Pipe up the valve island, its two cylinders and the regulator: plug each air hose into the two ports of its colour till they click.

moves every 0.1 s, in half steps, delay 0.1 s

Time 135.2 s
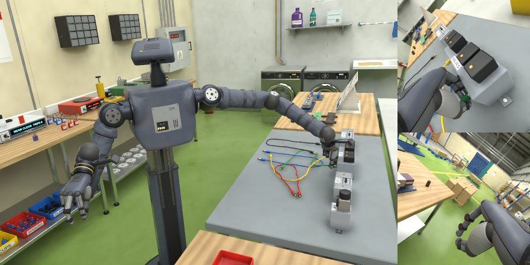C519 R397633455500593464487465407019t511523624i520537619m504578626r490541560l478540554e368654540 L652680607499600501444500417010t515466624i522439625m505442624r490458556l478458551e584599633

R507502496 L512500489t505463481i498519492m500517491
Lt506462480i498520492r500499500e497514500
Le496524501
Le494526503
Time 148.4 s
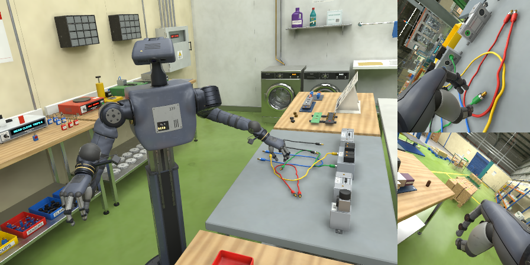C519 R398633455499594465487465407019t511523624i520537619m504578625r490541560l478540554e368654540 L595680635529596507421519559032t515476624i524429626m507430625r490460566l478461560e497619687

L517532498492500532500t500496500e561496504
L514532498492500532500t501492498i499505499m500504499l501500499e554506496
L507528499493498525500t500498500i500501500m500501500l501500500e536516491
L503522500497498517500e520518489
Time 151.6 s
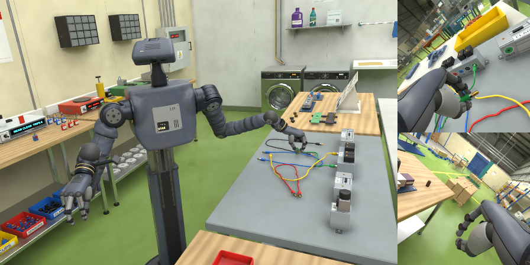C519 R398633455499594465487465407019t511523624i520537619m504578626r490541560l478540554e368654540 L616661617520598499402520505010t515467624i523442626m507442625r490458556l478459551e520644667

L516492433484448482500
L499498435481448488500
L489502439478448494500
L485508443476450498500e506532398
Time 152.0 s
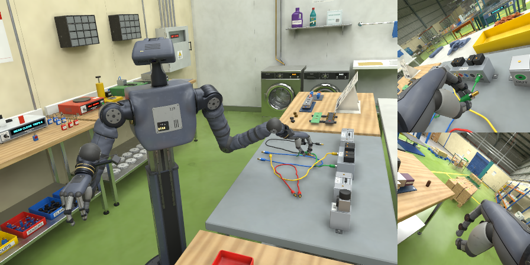C519 R398633455499594465487465407019t511523624i520537619m504578625r490541560l478540554e368654540 L618659603532595497411529465010t514467624i523442626m507442625r490457556l478458551e526657645

L486514447474452502500e506522401
L495522450473452506500e508516400
L503528451471450508500e512510399
L512538451473450506500
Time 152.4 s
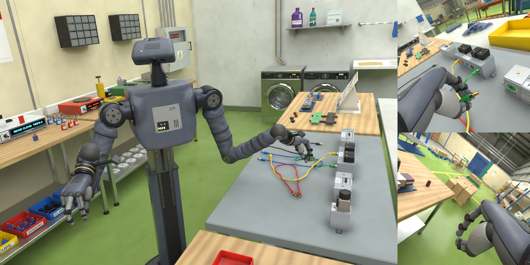C519 R398633455499594465487465407019t511523624i520537619m504578626r490541560l478540554e368654540 L617663591532594489430516430010t514467624i523443626m507442625r490457556l478458551e527663623

L517548454476454506500
L518550467481464504500
L512546481489478500500
L506528492494490500500t506471488
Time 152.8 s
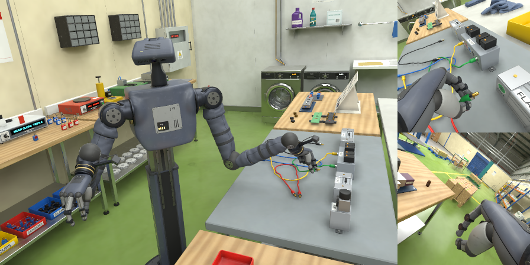C519 R398634455499594465487465407019t511523624i520537619m504578625r490541560l478540554e368654540 L620673582534593484455501411010t513467624i523443626m507441625r490457556l478458551e528663604

hold
hold
hold
hold
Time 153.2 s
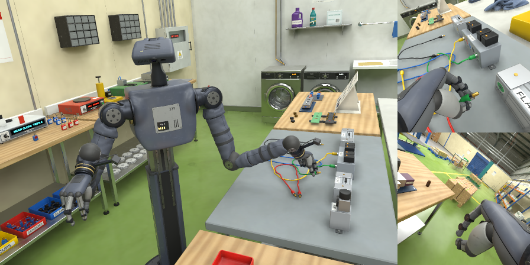C519 R398633455500594465487465407019t511523624i520537619m504578625r490541560l478540554e368654540 L620675582534593484457500410010t514467624i523443626m507441625r490457556l478458551e528663602

hold
hold
hold
hold
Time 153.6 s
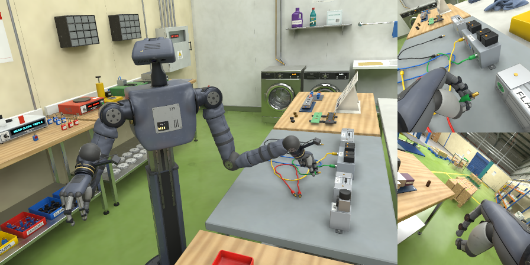C519 R398633455499594465487465407019t511523624i520537619m504578625r490541560l478540554e368654540 L620675582534593484457500410010t514467624i523443626m507441625r490457556l478458551e528663603

hold
hold
Lt507471488m498516492
hold
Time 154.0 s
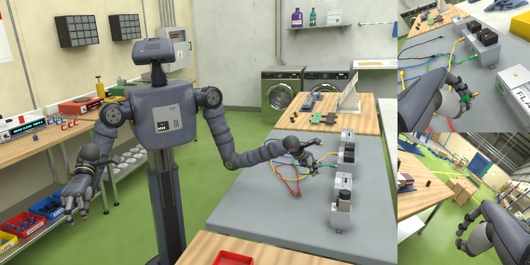C519 R398633455499594465487465407019t511523624i520537619m504578625r490541560l478540554e368654540 L620675582534593484457500410010t514467624i523443626m507441625r490457556l478458551e528663603

hold
hold
hold
hold
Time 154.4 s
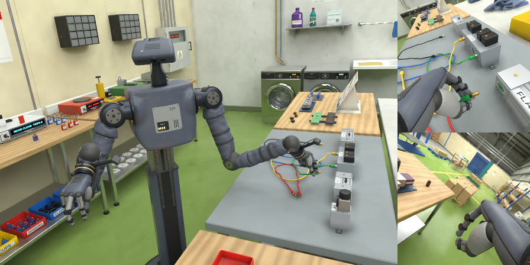C519 R398633455499594465487465407019t511523624i520537619m504578625r490541560l478540554e368654540 L620675582534593484457500410010t514467624i523443626m507442625r490457556l478458551e528663603

hold
hold
hold
hold
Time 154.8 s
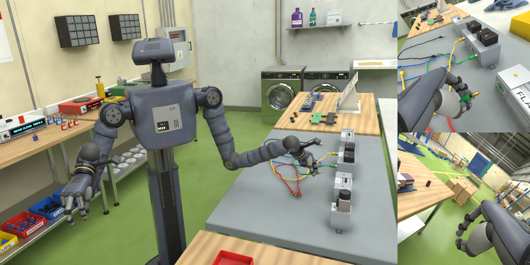C519 R398633455499594465487465407019t511523624i520537619m504578625r490541560l478540554e368654540 L620675582534593484457500410010t514467624i523443626m507442625r490457556l478458551e528663603

hold
hold
hold
L513508496504496507500
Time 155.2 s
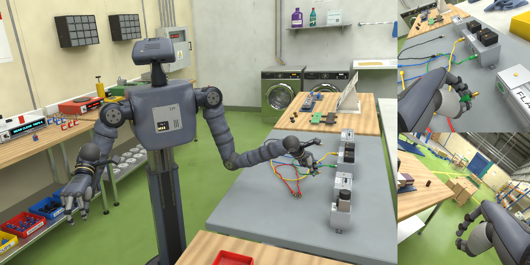C519 R398633455499594465487465407019t511523624i520537619m504578625r490541560l478540554e368654540 L620675582534593484457500410010t514467624i523443626m507442625r490457556l478458551e528663603

L524516491508494517500
L532518487509494524500
L532516487510494526500
L529512487510494526500
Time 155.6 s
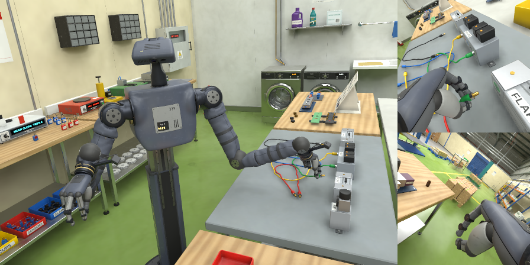C519 R398633455500594465487465407019t511523624i520537619m504578626r490541560l478540554e368654540 L625678580522597490460500408010t514467624i523443626m507442625r490457556l478458551e535660598

L526508487509494524500
L527504488508496520500
L526502490508496514500
L516500493504498507500
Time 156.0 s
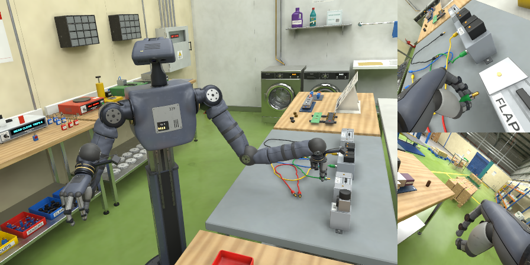C519 R398633455500594465487465407019t511523624i520537619m504578625r490541560l478540554e368654540 L631680578505600498464500407010t514467624i523443626m507442625r490457556l478458551e547652590

hold
L499500499500500500500
hold
L500500500
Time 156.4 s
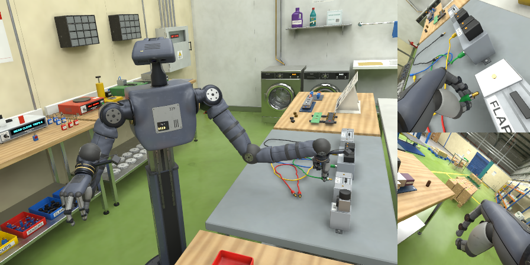C519 R398633455500594465487465407019t511523624i520537619m504578625r490541560l478540554e368654540 L632680577503600499464500407010t514467624i523443626m507442625r490457556l478458551e550649589

hold
Lt507471488i498514495
hold
hold
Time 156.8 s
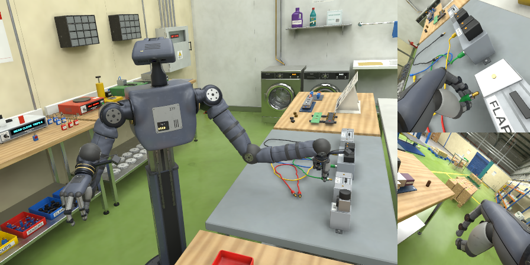C519 R398633455499594465487465407019t511523624i520537619m504578625r490541560l478540554e368654540 L632680577503600499464500407010t515467624i524443626m507442625r490457556l478458551e550649589

hold
hold
hold
hold
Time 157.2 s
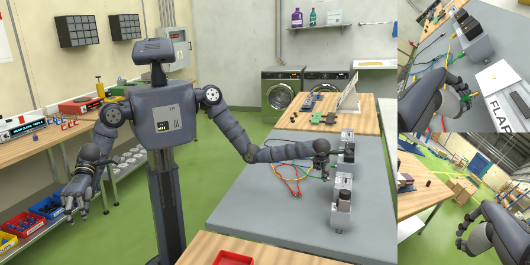C519 R398633455499594465487465407019t511523624i520537619m504578626r490541560l478540554e368654540 L632680577503600499464500407010t515467625i525443626m507442625r490457556l478458551e550649589

hold
hold
hold
hold
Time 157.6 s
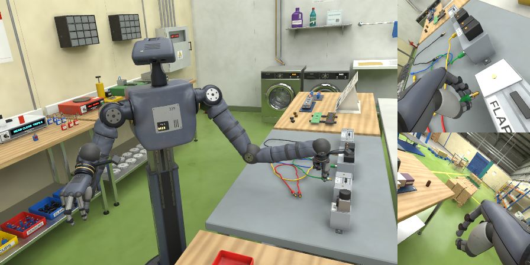C519 R398633455499594465487465407019t511523624i520537619m504578625r490541560l478540554e368654540 L632680577503600499464500407010t515467625i525443626m507442625r490457556l478458551e550649589

L504498496
L510498493499502499500
L516500491
L516500491
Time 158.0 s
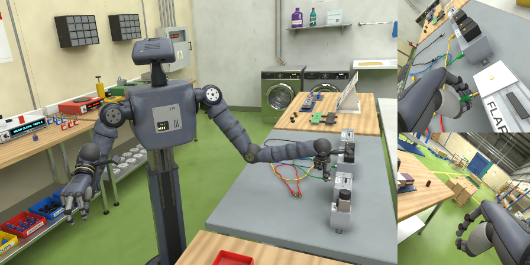C519 R398633455500594465487465407019t511523624i520537619m504578625r490541560l478540554e368654540 L633680576504600499463500407010t515467625i525443626m507442625r490457556l478458551e550649588

L515498489
L515498489
L517498486
L520498484
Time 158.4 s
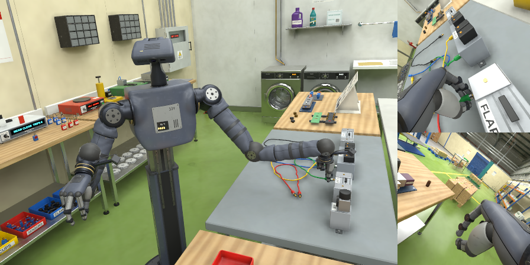C519 R398633455500593465487465407019t511523624i520537619m504578626r490541560l478540554e368654540 L636680575503600499464500407010t514467624i524443626m507441626r490457556l478458551e553646587

L516500485
Lt510471488m498517491
L509500489499502499500
hold
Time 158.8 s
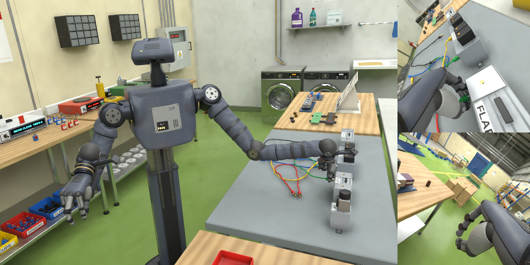C519 R398633455500593464487465407019t511523624i520537619m504578625r490541560l478540554e368654540 L637680574503600499464500407010t512466624i524442626m507441625r490457556l478458551e554644585

Lt509478492i498512496m498513494
L506500495499500499500t503492498i499504499m499505498
L501498501499500496500t500501500i500499500m500499500
L493500504494500481500t500502500i499498500m501498500
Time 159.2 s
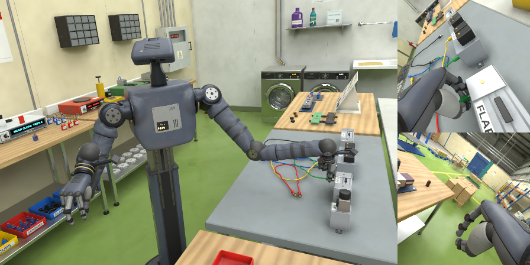C519 R398633455500593465487465407019t511523624i520537619m504578625r490541560l478540554e368654540 L637680574504600499464500407011t512467624i525441627m507441626r490457556l478458551e554644585

L483504505487500463500t500503500i500497500m501497500
L474506508481498447500t500504499i500497499m500497499e418568552
L471504510475498438500t501504500i500494499m499495499r500502504l500502504
R500500500 L476504512475500435500t502502500i499494498r500501503l500501503e408556577
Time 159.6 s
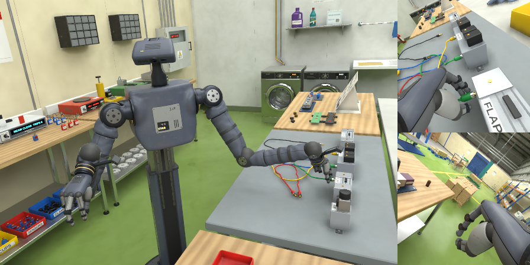C519 R398633455499594465487465407019t511523624i520537619m504578625r490541560l478540554e368654540 L635681574533594488465501406019t512471624i525437626m507436626r490457556l478458551e543655592

L480508511477500434500i499497499m499498499r500502507l501502506e430540601
L481512509475500435500i499500500m500501500r500501504l500500503e445524606
R500498503 L481512506475500435500t501500500r500500504l500500503e456512596
L479512506475500435500i500502500r500500502l500500502e458506572
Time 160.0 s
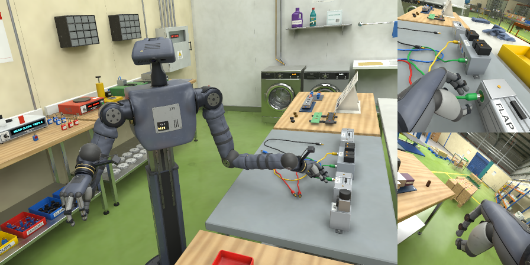C519 R398633455499594465487465407019t511523624i520537619m504578625r490541560l478540554e368654540 L632681576572564474465501406024t514472624i523433625m507434625r490459562l478460556e527664612

L479514506477500440500r500500502e460506545
L486510502483500461500r500500502
L494504500r500501503l501500501
R501500499
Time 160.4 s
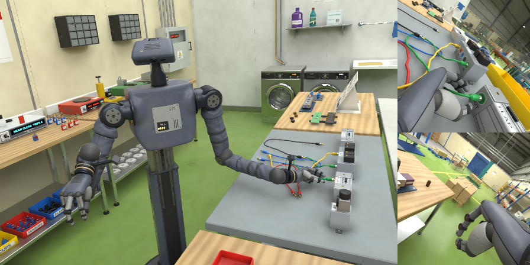C519 R398633455500594465487465407019t511523624i520537619m504578625r490541560l478540554e368654540 L629682577589531467465500406022t515472624i523435625m507435625r490459565l478460558e519665623

Lr500501502
Lr499500500l500501501
Lr500500499
Lt500496500i500503500m500504500
L506498500i500504500m500505500
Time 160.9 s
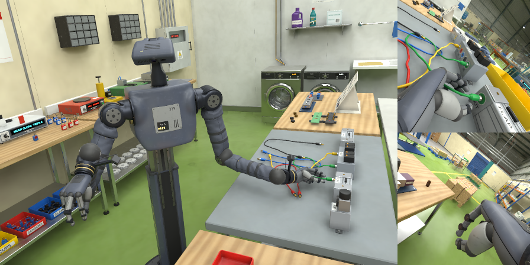C519 R398633455500594465487465407019t511523624i520537619m504578625r490541560l478540554e368654540 L629682577589531467465500406022t515472624i523435625m507435625r490460566l479461560e519665623

L508496503t500496500i500504500m500505500
Lt500496500i500504500m500505500
Lt500496500i500504500m500505500
L500500500t500496500i500504500m500505500
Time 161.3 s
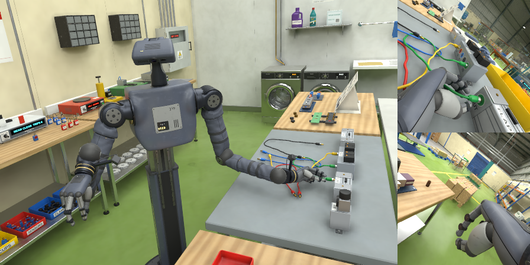C519 R398633455499594465487465407019t511523624i520537619m504578626r490541560l478540554e368654540 L630681577589531467465500406011t515467624i524440625m507441625r490460566l479461560e520665623

Lt500496500i500504500m500506500
Lt500496500i500504500m499506499
Lt500496500i500505500m499507499
Lt500496500i500505500m500507499
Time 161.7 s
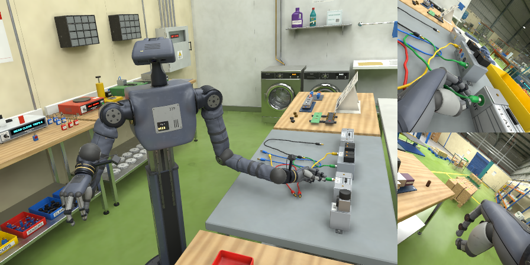C519 R398633455500594465487465407019t511523624i520537619m504578625r490541560l478540554e368654540 L630682577589531467465500406002t515462624i524445625m506445626r490460566l479461560e520665623

L501498499t500495500i500505500m500507499
L509496492t500495500i500505500m500502499
L518494484i500504499m499504498
L528496477t501490497i499504498m499509496r500500499l500500499
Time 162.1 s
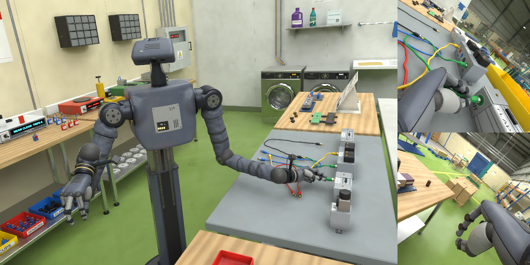C519 R398633455500594465487465407019t511523624i520537619m504578626r490541560l478540554e368654540 L630681577589531467466500406000t514459625i524450626m507446627r490460566l479461560e520665622

L539498474
L548498472i499502499r500500498l500500498
L550498472
R510500496 L553498469499504499500t502490497m500511496r500499499
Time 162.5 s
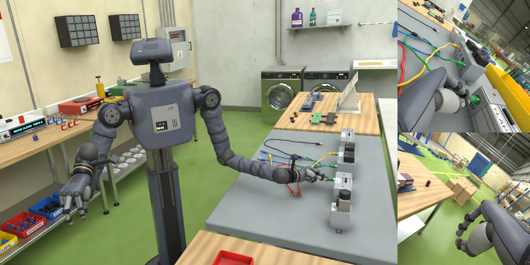C519 R397633456500593464487465407019t511523624i520537619m504578625r490541560l478540554e368654540 L632681576590532469467500406000t513459625i523453625m506446627r490460564l478461558e522665619

R516500493 L512512495501500501500t503489496i499502499r500499499l501499499 B500500500
L514514495501500501500t503487496m500512496
hold
Lt502490497m498510495
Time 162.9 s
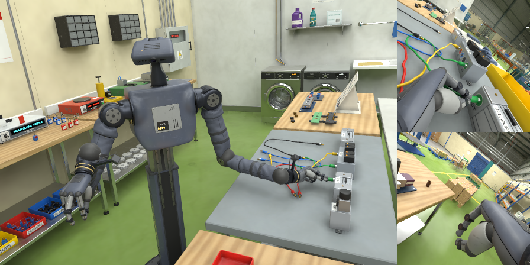C519 R398633455500594465487465407019t511523624i520537619m504578626r490541560l478540554e368654540 L631681576590533470468501405000t514460625i523453625m508446628r490459563l479460557e521665619

hold
hold
L514508492
L513508493
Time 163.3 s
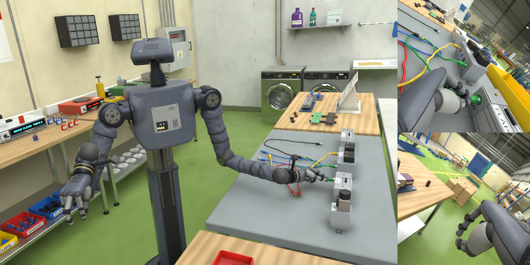C519 R397633455500593465487465407019t511523624i520537619m504578625r490541560l478540554e368654540 L631681576590532470468500405000t514460625i523453625m507446628r490459563l479460557e522665619

L512508495
L509506495
Lt502490497
L507506496
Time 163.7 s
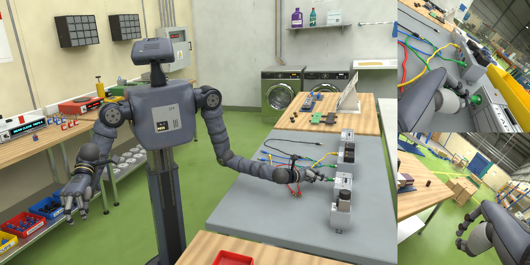C519 R398633455500594465487465407019t511523624i520537619m504578626r490541560l478540554e368654540 L631681576590533470468500405000t514460625i523453625m507446628r490459563l479460557e521665619

L506504497
L504504499
hold
L504502499503500509500t502492498i500499500m499508496
L504498499509500522500t501501499i502491502m500499497r500500501l500501501
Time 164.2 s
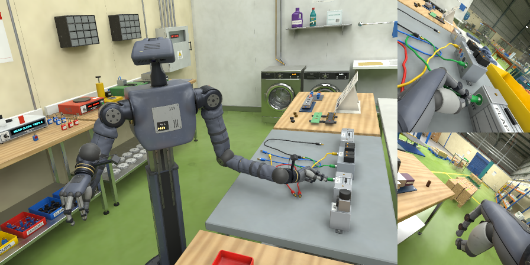C519 R398633455500594465487465407019t511523624i520537619m504578626r490541560l478540554e368654540 L631681576589533469467500405000t514460625i523453624m507446628r490459563l479460557e521665619

L504494499516500535500t501512500i502482502m500488498r500500502l500500502
L504490499521500546500t501517500i501478501m500484498l500500502e530494480
L500486503523500545500t501515500i501478500m499485498r500500502l500500502
L494478511516500529500t500508500i499485498r499501502
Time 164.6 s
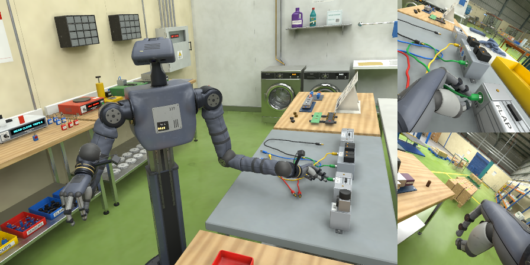C519 R398633455500594465487465407019t511523624i520537619m504578625r490541560l478540554e368654540 L631681576579555474467503406015t515469625i524441626m507437626r490459565l479460559e524665616

L486468529512500519500i499496499m500497500
L481454559516502520500m500500501
L481454586522502529500i500502501r500500499e517492544
L488464599524502538500m500501500e529486549
